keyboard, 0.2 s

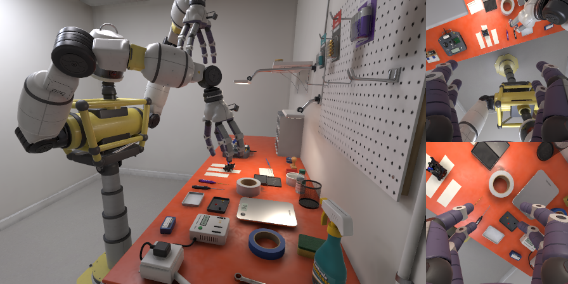R 59 278 940, 22 97 2, 46 -9 -88, 120, tips 29 -73 234, 29 73 235, -29 73 235, -29 -72 234. L -80 -166 1205, 0 100 0, -51 0 -86, 202, tips 29 117 235, 29 -117 234, -29 -117 234, -29 117 234. Camera 1333, 0 24 97, 100 0 0

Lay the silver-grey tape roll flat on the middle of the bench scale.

R> d35 f30 w6 i2 e11 l1 L> w1
